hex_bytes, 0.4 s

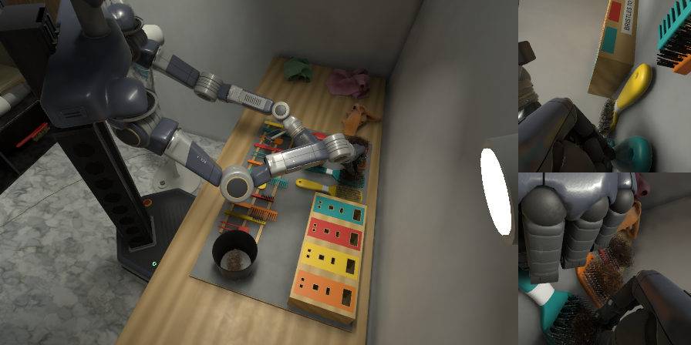R 361 790 664, 46 88 -15, 32 0 95, 0, tips 15 38 125, 24 48 125, 6 50 126, -10 40 62, -21 39 56. L 251 809 698, 66 74 -15, -17 34 93, 0, tips 21 -44 80, 17 -48 125, 6 -44 74, -10 -40 66, -22 -38 60. Base. Camera 850, 3 78 63, 100 -4 0

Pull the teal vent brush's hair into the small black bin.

7AF80377B800800800FF68008008008008008008008008007FB7FE7D97F68087E1800800800800800800FFF800800800800800800800800800800800800800800800800800800
